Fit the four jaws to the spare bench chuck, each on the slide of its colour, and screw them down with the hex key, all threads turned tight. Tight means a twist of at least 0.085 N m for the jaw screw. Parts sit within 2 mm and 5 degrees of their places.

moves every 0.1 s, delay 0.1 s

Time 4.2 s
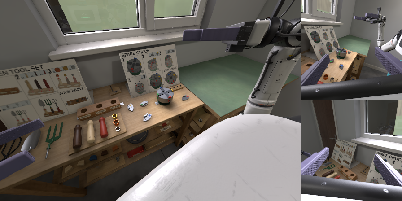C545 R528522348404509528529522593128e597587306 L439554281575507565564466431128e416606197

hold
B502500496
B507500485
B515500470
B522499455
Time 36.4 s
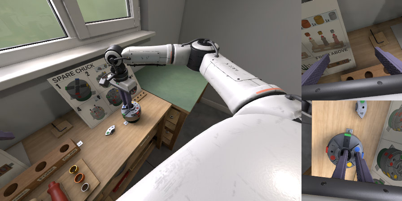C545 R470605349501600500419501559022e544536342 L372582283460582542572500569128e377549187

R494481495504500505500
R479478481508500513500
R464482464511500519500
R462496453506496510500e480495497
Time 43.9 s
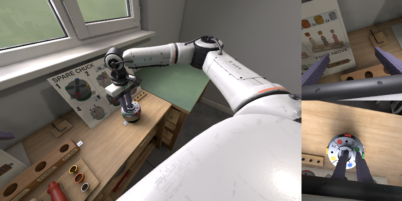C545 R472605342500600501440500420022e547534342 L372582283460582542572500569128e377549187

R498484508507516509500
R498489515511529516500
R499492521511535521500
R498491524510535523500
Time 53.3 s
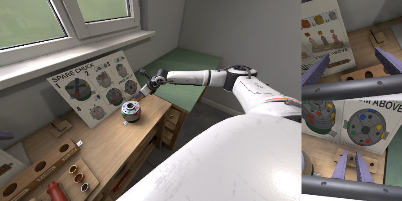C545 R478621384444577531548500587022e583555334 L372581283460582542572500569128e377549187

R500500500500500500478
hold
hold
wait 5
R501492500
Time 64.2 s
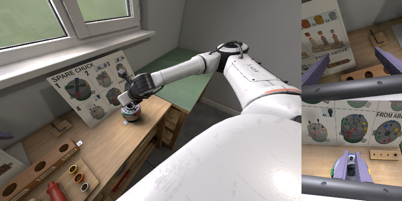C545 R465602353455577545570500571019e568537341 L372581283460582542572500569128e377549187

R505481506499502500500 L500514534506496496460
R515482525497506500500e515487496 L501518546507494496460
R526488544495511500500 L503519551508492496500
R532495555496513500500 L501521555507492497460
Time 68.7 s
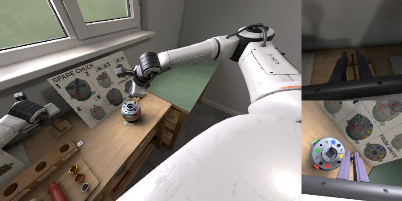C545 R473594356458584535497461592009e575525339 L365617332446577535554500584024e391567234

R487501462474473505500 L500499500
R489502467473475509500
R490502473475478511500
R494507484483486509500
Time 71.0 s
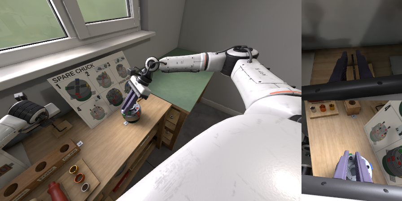C545 R467603337444577468451501587018e576540339 L365618332446577535554500584024e391568234

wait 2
R500492499 L500507500
R500485500500502499500 L501514500
R502482505501513495500 L501516499
R504483509501524490500 L500513499500500500476
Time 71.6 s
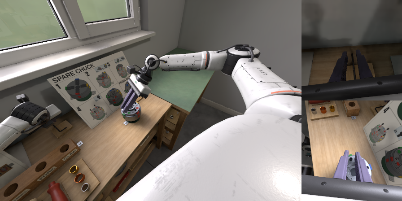C545 R467600337444577469452501588018e576539339 L365621332446577535554500584024e391569234

R505485510500530489500 L500508500
R505488511501532491500e501474497
R505489511501533494500
R504489511502533496500
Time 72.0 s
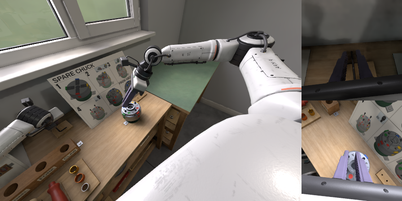C545 R469594342448585493492504600018e578528338 L365625332446577535554500584024e392570233

R505489511502533498500
R505488511502533500500
R505489510503532502500
R504490509504530504500e488487500
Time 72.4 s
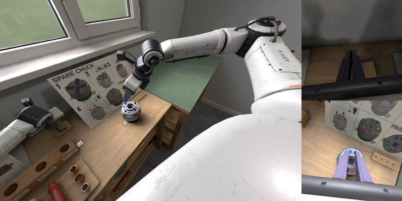C545 R471588346454586520541500591018e577521337 L365624332446577535554500584004e392570233

R503492507503524505500
R502493505502517504500
R501496503501509502500
hold
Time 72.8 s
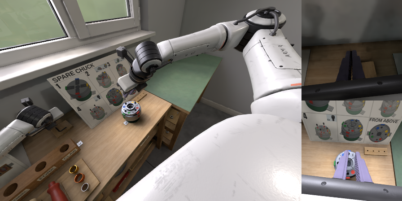C545 R472584350460582540571500571018e572517337 L365624332446577535554500584004e392570233

hold
hold
hold
R503486496496501503503 L504488499501500499500
R507470491492503507500 L508475499503499497500
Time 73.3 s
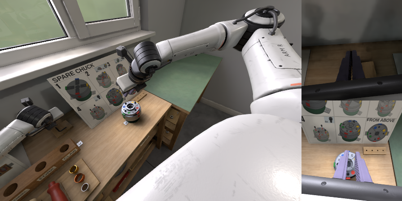C545 R473584349460582541572501569018e572517337 L365624331446577535554500584004e392570233

R510457486488505512500 L517461498506498493500
R511452483484505514500e538499485 L528455498509498489500
R510451482480504516500 L538456499512498486500
R506457483479503517500 L545462499513496484500
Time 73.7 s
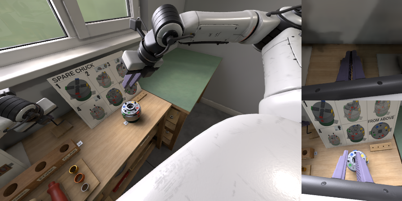C545 R477564343447580528574528561021e585517332 L375606331455578543551483584004e389567230

R498479490485502512500 L551469499514495481500
R492500498492501507500 L554475499514494479500
R492506500 L550481500512492478500e504508500
L548484504510491479500
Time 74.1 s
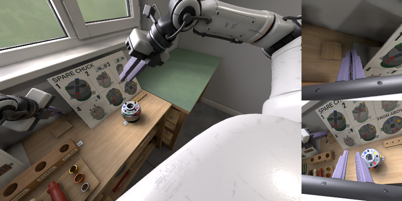C545 R476557340435575514570550551021e594520329 L397593330473578556535453581004e388569227

R500501500 L550486510507490480500
L553487514504489481500
L555486517502490483500
L555486517500491484500
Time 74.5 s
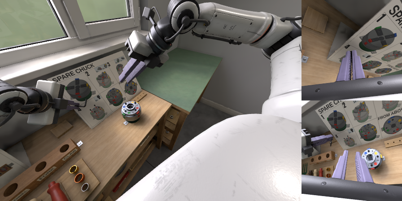C545 R475558340435575514569550551021e593521329 L419587334487579560506440580004e394572235

L556486516498493485500e526491537
L556485514496495486500e522481535
L554485512495495486500e525481533
L550486510494495486500
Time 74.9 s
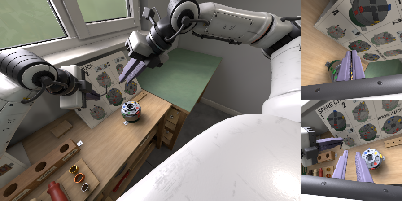C545 R475558340435575515570550552021e593521329 L444581341499583556485444582004e405568251

L541489507494495487500
L530492505494496488500
L516496502497497493500
L505499501499499497500
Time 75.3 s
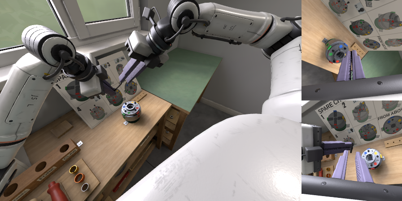C545 R475558340435575515569550552021e593521329 L460576343511587548469457585004e417563262

L500500500
hold
hold
hold
R494506501499500500500
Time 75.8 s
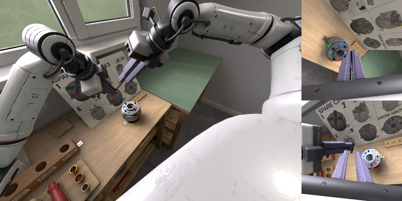C545 R475558340435575515569550552021e593521329 L460576343512587548468457585004e417563262

R488513502
R484518503499500499500
R483519503
R485518503
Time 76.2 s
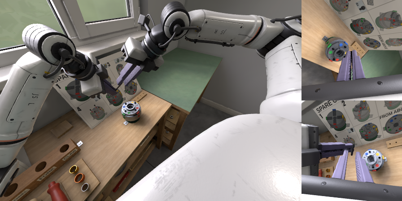C545 R471563341436575513570550551021e589521332 L460577343512587548468457585004e417563262

R489514503
R494507502
hold
hold
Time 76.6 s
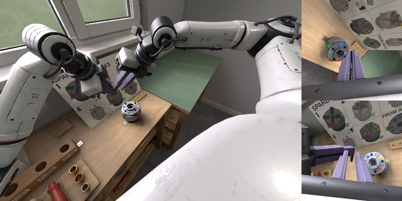C545 R466569342436576513570550551021e584522334 L460576343512587548469457585004e417563262

R500500499500500500479
hold
hold
hold
hold
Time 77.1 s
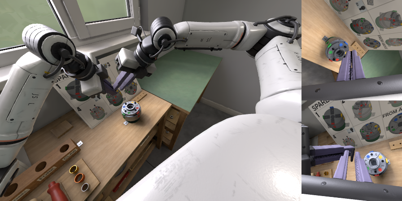C545 R466569342436576513570550551018e584522334 L460576343512587548469457585004e417563262

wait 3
L500500500500500501518
hold
L500500500500500500500
hold
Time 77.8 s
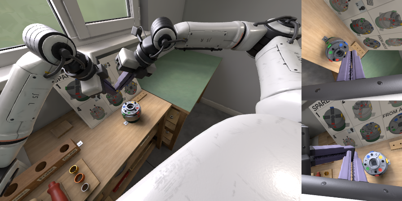C545 R466569342436575513570551551005e585522334 L460576344511587548469457585008e417563262

hold
hold
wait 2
L499492496
L498484491500501501500e492488500
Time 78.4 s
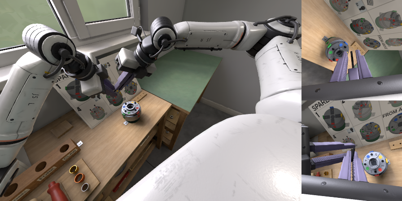C545 R466569342436576513570550551005e584522334 L460576344512587548469457585022e417563262

L496479487502505504500e484482497
R500499501502499499500 L494479483504511509500e478477493
R500501501510492495500 L493485477505521517500e470474486
R501503501519484490500e488488502 L490492471506529523500e465475479
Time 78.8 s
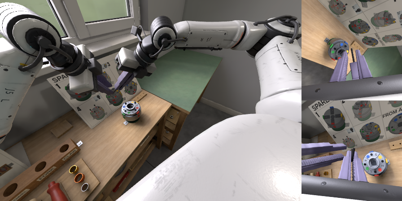C545 R466569342436576514570549552005e584521334 L458568338510586550479452585022e411556261

R501505501525478485500 L489498468505532525500e469483477
R500506501529474482500 L490500468504533525500
R500507501529471481500 L491500469502534525500
R500507500526468481500 L491500470500534525500
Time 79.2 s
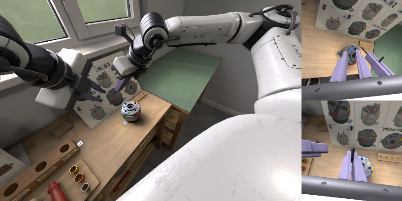C545 R466570342445581521558519579005e577516335 L454566327503583555529447579022e398548252

R500506500523467482500e483488500 L490501470499533525500
R499506500521466483500e486489499 L490502469498533525500
R499506499520465483500 L491502469498532524500
R499506499518464484500 L491503472498530522500
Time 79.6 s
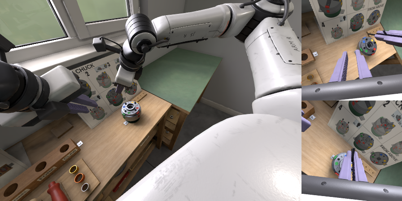C545 R466574342457585530505469595005e569511336 L449567311499583555585472544022e390544243

R499506498515463483500 L493506481498525518500
R499507498512463482500 L497508490498518513500
R499507497509463481500 L499507497499510507500
R500508496505463480500e480496500
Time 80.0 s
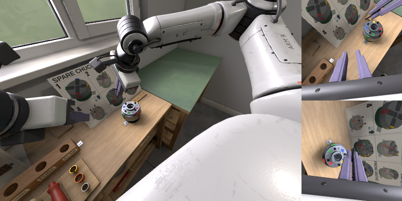C545 R466576342464589528447455572005e564510336 L447569303496584555600498509022e386542237

R502508496501463478500 L500500500
R502507496497464477500
R503508495493464479500
R503509495492467482500
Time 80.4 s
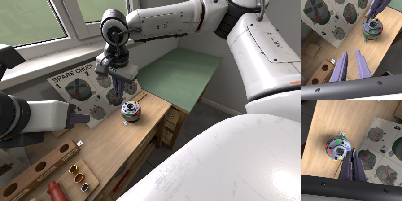C545 R466579340482598513407479529005e553509337 L447569302496584555600500506022e386542237

R503511497494477488500
R502512498497487493500
R501508500 L500500500
hold
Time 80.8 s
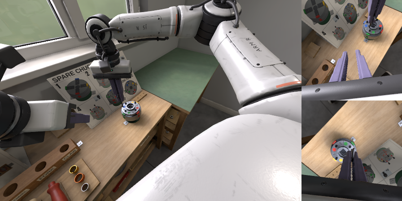C545 R467584338500600500400500495005e543513337 L447569302496584555600500506022e386542237

R500500500500500500500
hold
R500500500500498500500
R501504500500489500500
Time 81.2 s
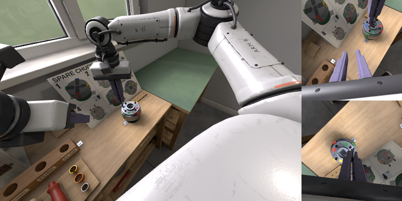C545 R467585338500600500400500493005e542513337 L447569302496584555600500506022e386542237

R503509500501479501500
R503512501501477501500
R503513500501481500500e503505502
R501512500500489500500e500503501
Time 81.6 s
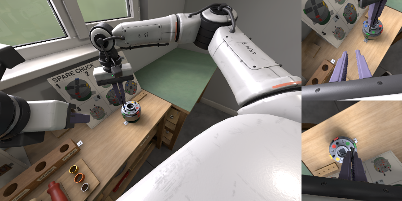C545 R468589338499600501406500466005e544516339 L447569302496584555600500506022e386542237

R500509500500496500500
R500505500
hold
hold
R500502500500525500500
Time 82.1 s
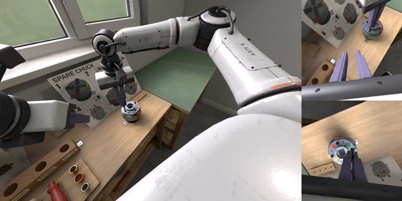C545 R469592338499600501409500459005e544517339 L447569302496584555600500506022e386542237

R500502500500549500500
R500502500500557500500e498494498
R500502500500558500500
R500502500500559500500e498492497
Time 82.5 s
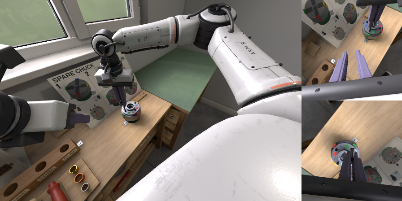C545 R469592338500600502401500515005e543515338 L446569302496584555600500506022e386542237

R500502500500559500500
R500502500500559501500
R501502500500559501500e499490496
R500502499500559500500
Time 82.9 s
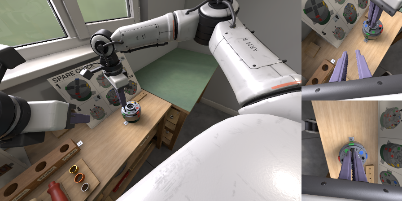C545 R469592338501600501448500586005e542512337 L447570302496584555600500506022e386542237

R500502499500559500500
R500502499500559500500
R500502499500559500500e498490495
R500502499500559500500
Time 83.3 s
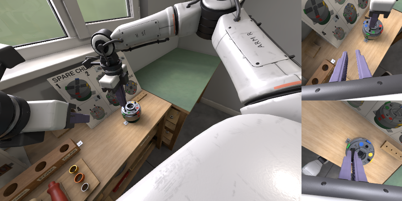C545 R469592338501600500533500594005e541508335 L446569302496584555600500506022e386542237

R500502499499559500500
R500502500499558500500e497488494
R500502499500558500500
R499502499500559499500
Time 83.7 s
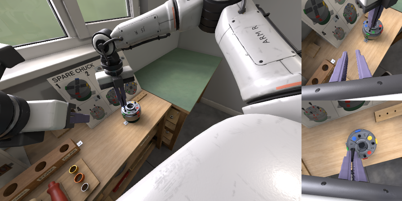C545 R469592338500600498594500535005e540503333 L446569303496584555600500506022e386542237

R499502499500559500500e498497498
R499502500499559500500e501501501
R500502500499558500500e501500500
R499502500499558500500
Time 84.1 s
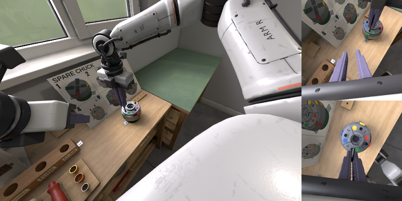C545 R469592338500600500592500460005e540500331 L447570302496584555600500506022e386542237

R499502500500555500500
R499498499500535500500
R500495499500508500500
R500494499500477500500
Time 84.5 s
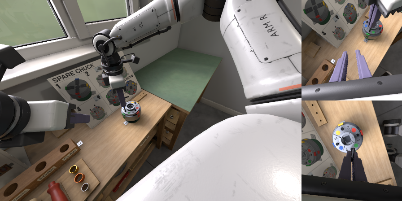C545 R469592338499600500532500405005e539497329 L446569302496584555600500506022e386542237

R500496500500454500500
R500500501500444500500
R500500500500442500500
R500500500500442500500
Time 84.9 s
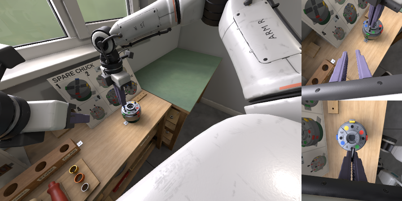C545 R469590338499600499578500437005e540501332 L447569302496584555600500506022e386542237

R501500500500441500500
R501501500500441500500
R500500500500442500500e501509504
R500500500500442500500
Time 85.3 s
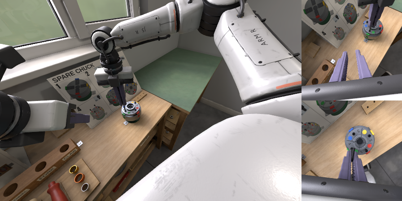C545 R469590338501600499598500521005e542507335 L447569302496584555600500506022e386542237

R500500500500441500500
R500500501500441500500
R500500501500441500500e501507503
R500500500499442500500
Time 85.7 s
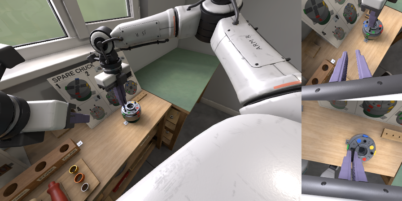C545 R469590338501600500545500589005e542511337 L446569302496584555600500506022e386542237

R500500500500442500500
R500501500500441500500
R500501500500441500500e501506502
R500500500500442500500
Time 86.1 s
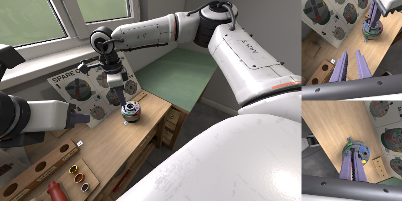C545 R469590338501600501459500591005e543515338 L447569302496584555600500506022e386542237

R500500501500442500500
R500500500500441500500
R499500500500441500500e502506502
R499500499500441500500
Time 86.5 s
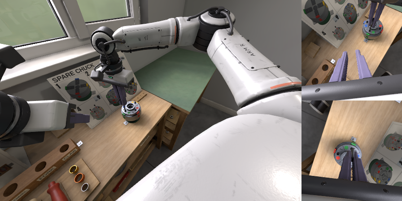C545 R469590338500600501403500526005e544518339 L447569302496584555600500506022e386542237

R499500500500441500500
R500501500500442500500e500504501
R500500500501446500500
R500500500501466500500
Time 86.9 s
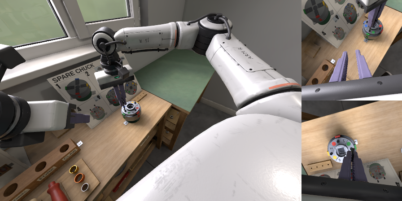C545 R468591338499600501419499441005e544520340 L447569302496584555600500506022e386542237

R500500500500488500500
hold
hold
R501501500
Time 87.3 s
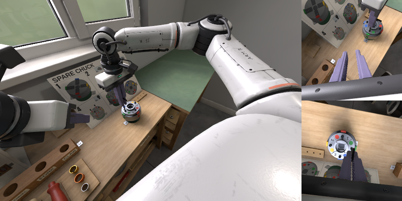C545 R468590338499600501441500419005e545521340 L447569302496584555600500506022e386542237

R501502500
R501505500
R500506500500504499500
R500505500500524499500
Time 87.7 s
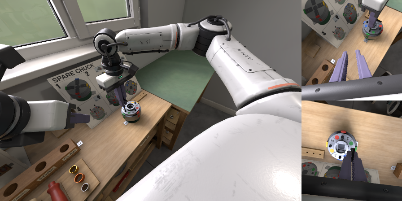C545 R469592338498600501440500420005e545522340 L447569302496584555600500506022e386542237

R501503500500546500500
R501503500500557500500
R501503500499559500500e498493498
R501503500499559500500
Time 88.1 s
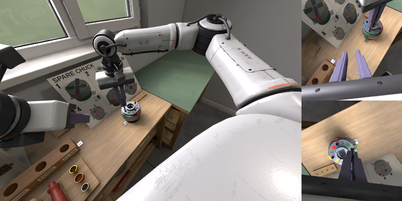C545 R469592338500600502403500476005e544521340 L447569302496584555600500506022e386542237

R501503500500559500500
R501503500500559499500
R501503500500559499500e497494498
R501503500500560500500
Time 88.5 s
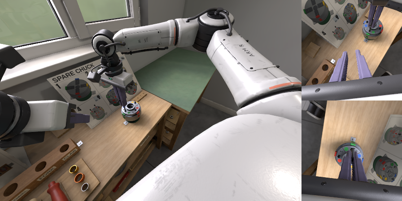C545 R469592339501600501420500560005e543518339 L446569302496584555600500506022e386542237

R501503500500560500500
R501503500500559500500e498492497
R501503499500559499500
R501503499500559499500
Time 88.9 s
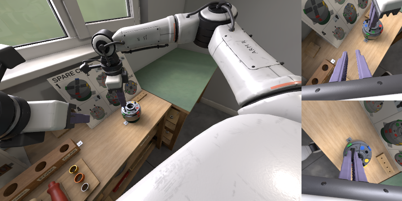C545 R469592338501600500485500599005e543515338 L447569302496584555600500506022e386542237

R501503499500559500500
R501503499500559500500e499491497
R500503500499559499500
R500503500499559499500
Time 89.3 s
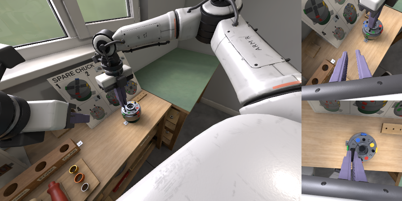C545 R469592338500600499575500566005e543511337 L447569303496584555600500506022e386542237

R500503499500559499500e498489495
R500503499500559500500
R500503499500559500500
R500503500500559499500
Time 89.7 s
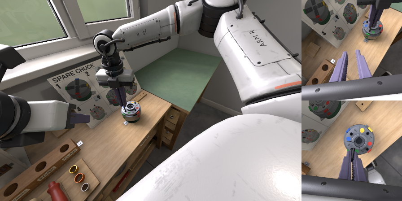C545 R469592338499600499599501484005e542507335 L447569303496584555600500506022e386542237

R500503500499559499500e495487493
R500503500499559500500
R500503500500555500500
R500499500500535499500
